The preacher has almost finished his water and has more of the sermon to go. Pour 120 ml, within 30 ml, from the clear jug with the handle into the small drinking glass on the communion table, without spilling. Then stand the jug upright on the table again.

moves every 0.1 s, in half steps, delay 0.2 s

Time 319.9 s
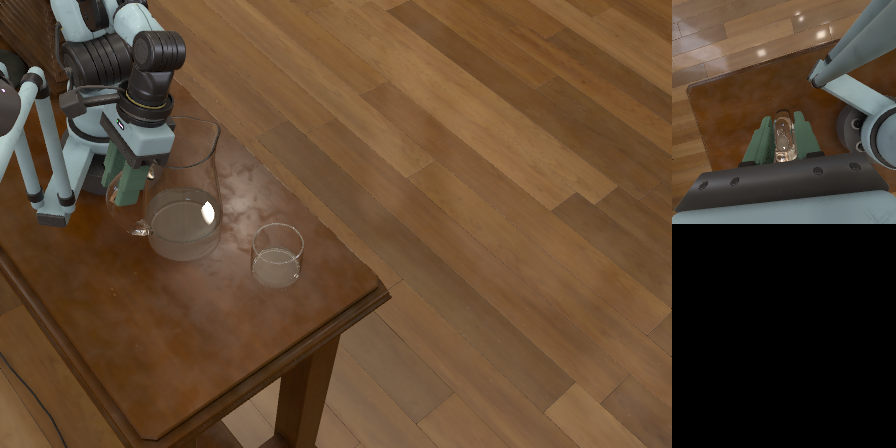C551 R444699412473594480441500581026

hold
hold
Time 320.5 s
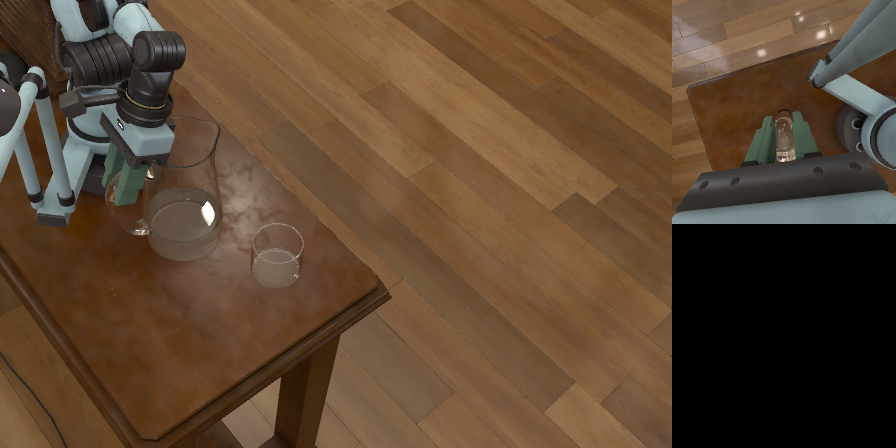C551 R444699412472594480441500581026

R501500502500504500500
R498500505500510500500
R497500510500520500500
R497500514500526500500
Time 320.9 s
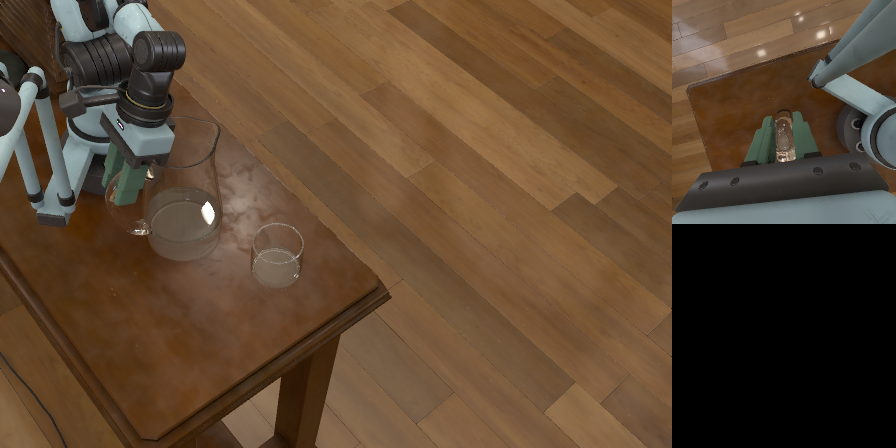C551 R444699413472594480442500582026

R496500519500532500500
R498500522500538500500
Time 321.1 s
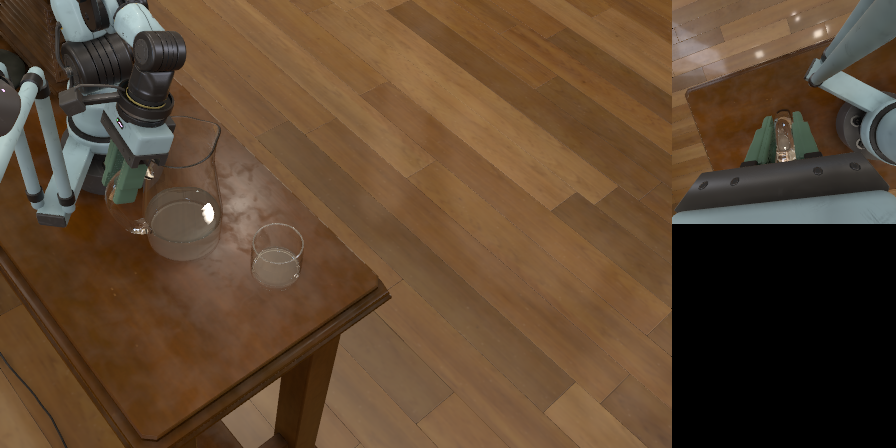C551 R443699414471594483449500586026

R498500522500540500500
R499500524500540500500
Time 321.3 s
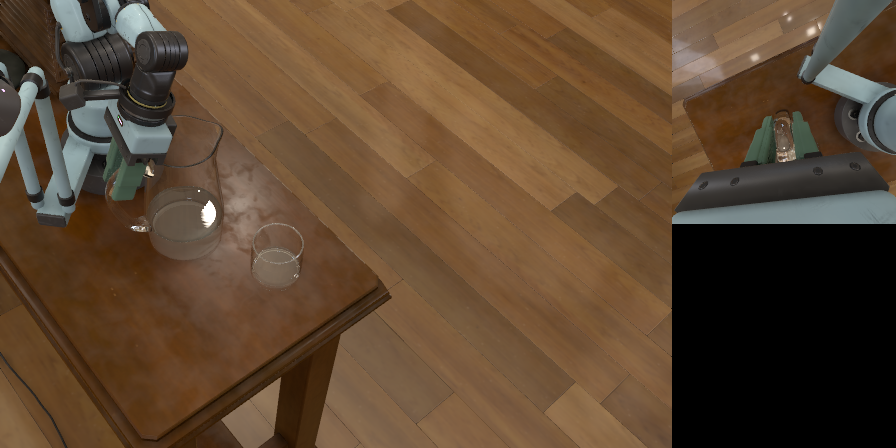C551 R443699416469594486458500591026

R499500524501540502500
R500500528501540502500
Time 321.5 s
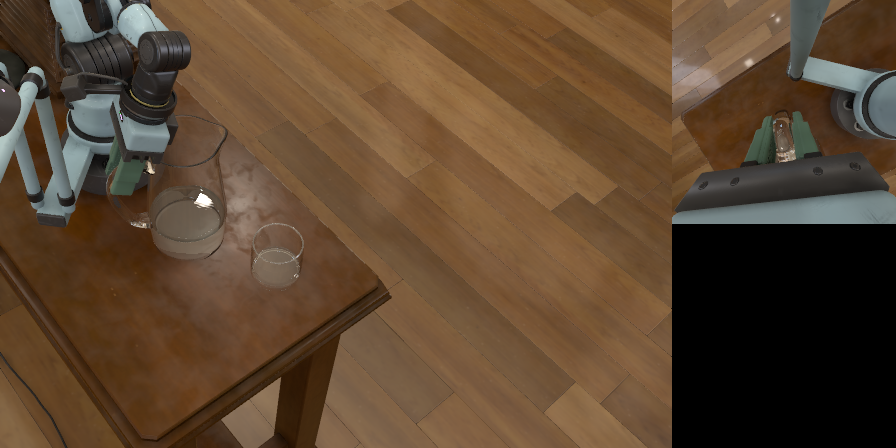C551 R443699418468594489468500595026

R502500527500540500500
R505500528500540500500
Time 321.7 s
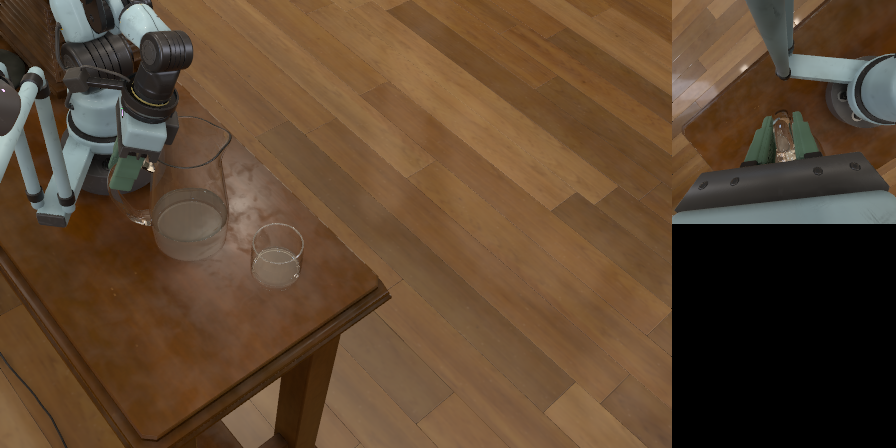C551 R443699421466594495485500599026

R506500528502538499500
R508500527502538499500
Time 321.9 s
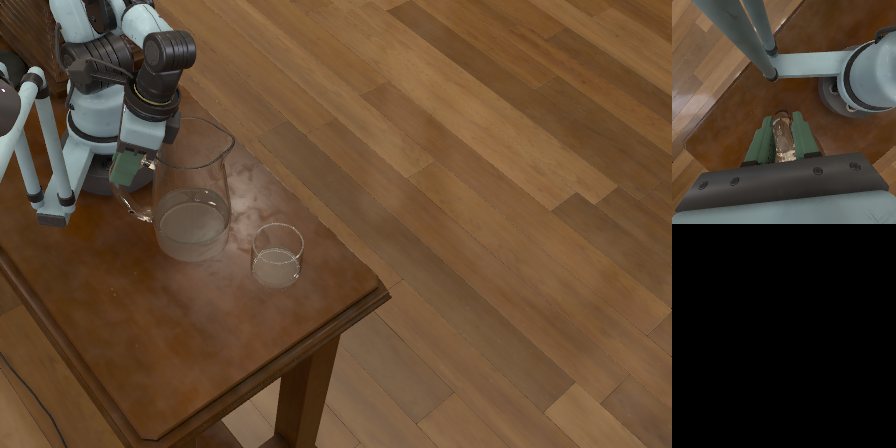C551 R443699424466594499499501600026

R511500528502540499500
R513500527502540499500
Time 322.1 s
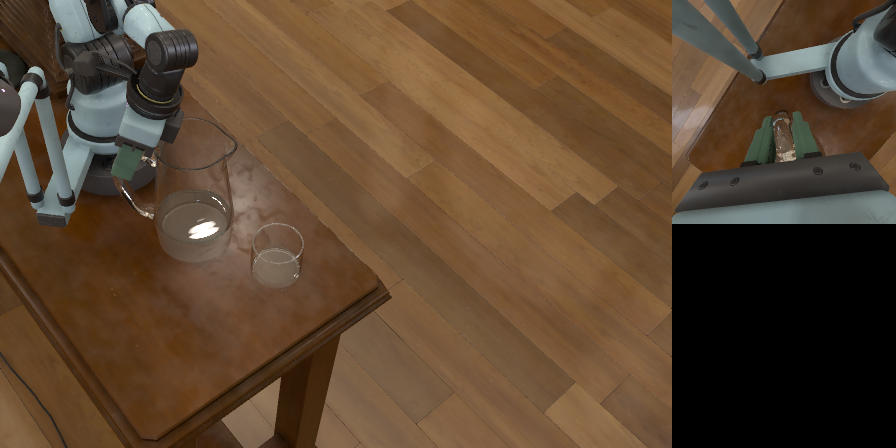C551 R444699427466594504512501599026

R513498527502538499500
R515498527502538499500
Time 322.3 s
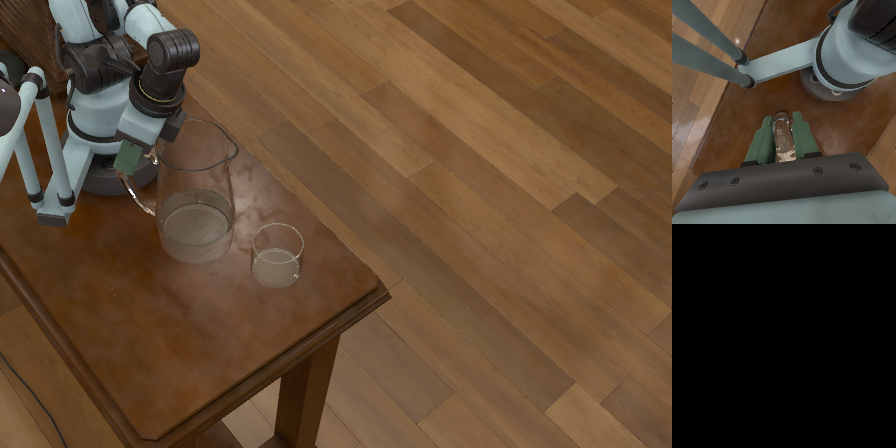C551 R445699430467594508526500596026

R516500526500538500500
R518500525500538500500
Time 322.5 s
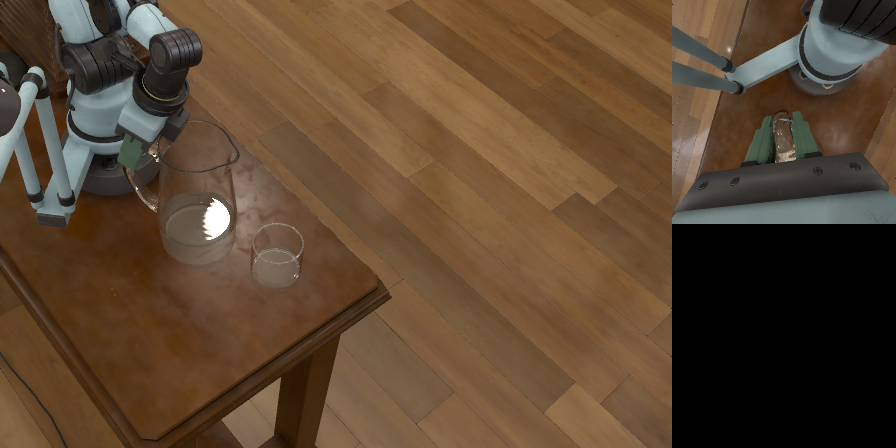C551 R447699432469594513539500592026

R520500524502538499500
R522500524502538499500
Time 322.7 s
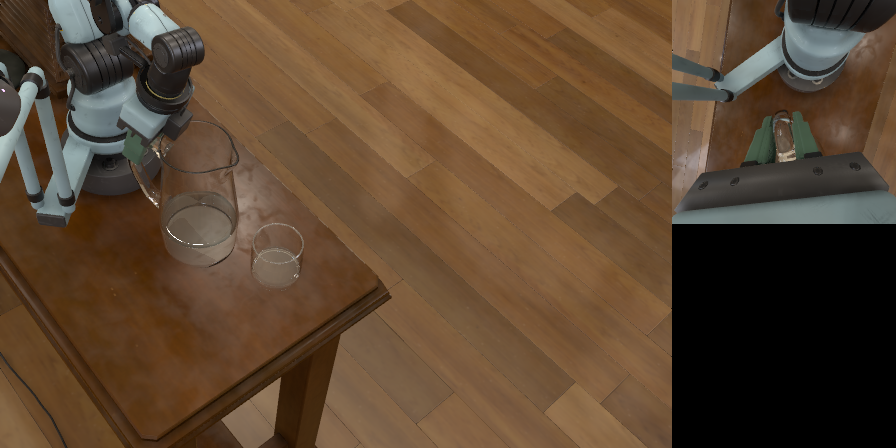C551 R449699435470594517551501586026

R522500524502538499500
R523500521502540499500
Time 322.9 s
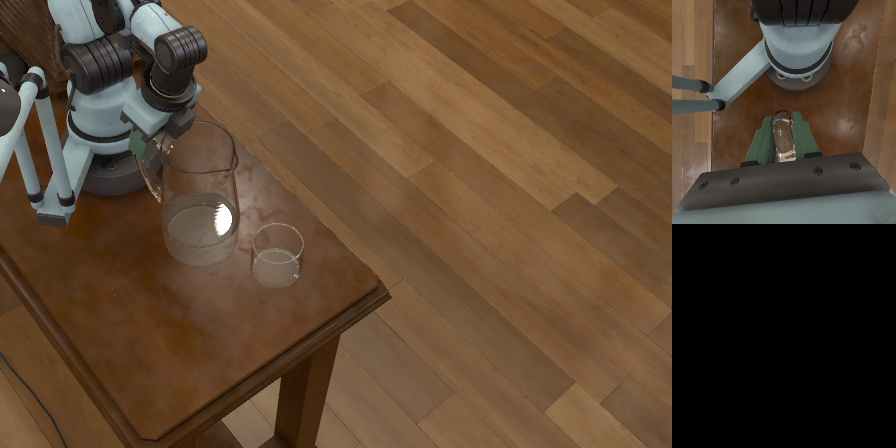C551 R451699437473594521562501578026

R524500518502538499500
R526500518499538498500
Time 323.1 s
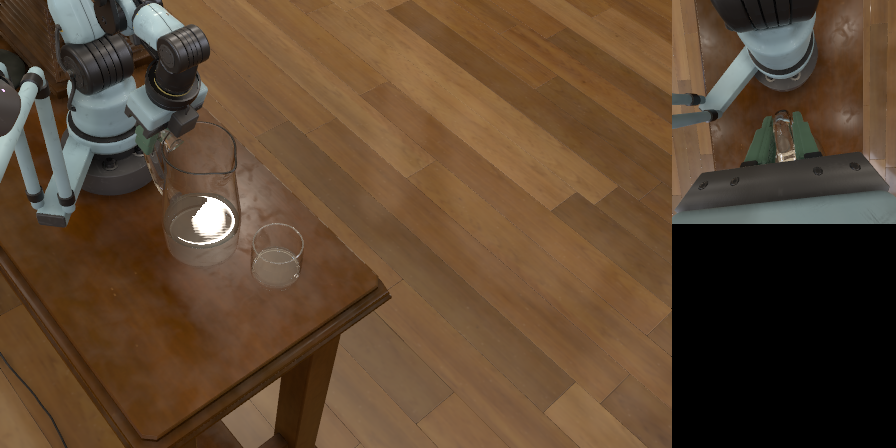C551 R453699440476594524573501569026

R528500517499538498500
R529498514501538497500
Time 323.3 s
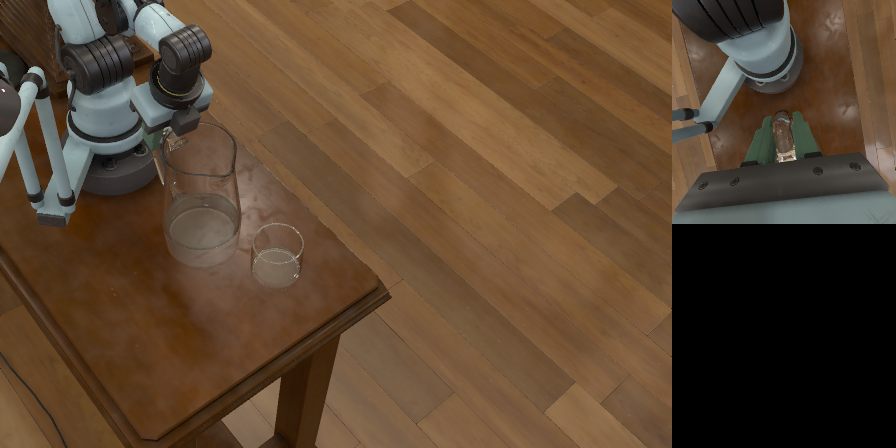C551 R456699442479594528581501558026

R530498512502538499500
R530500512502538499500
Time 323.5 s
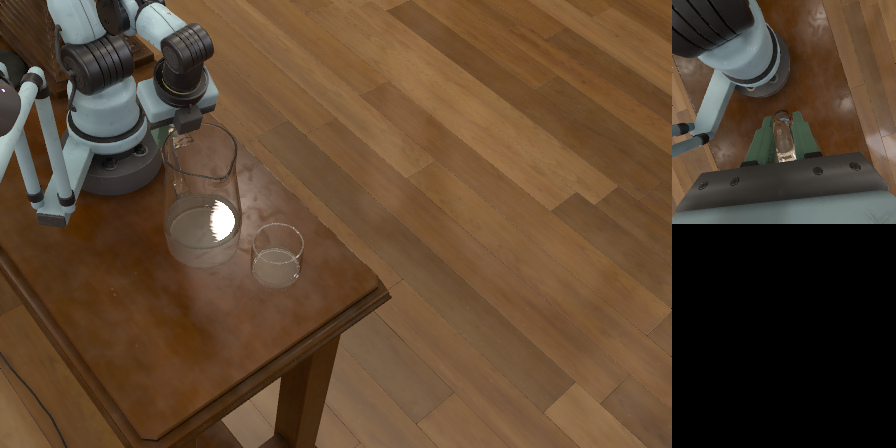C551 R458699443484594530588501547026

R529500508499538498500
R530500505499538498500
